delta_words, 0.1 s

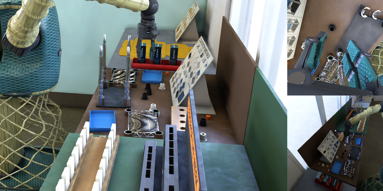R 32 523 1790, -2 100 8, -99 -1 -15, 45. Base. Camera 753, 2 38 93, 100 -5 0

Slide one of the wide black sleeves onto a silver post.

R right 5 down 52 near 1 tipaway 8 ccw 2 tipleft 1 B500500500
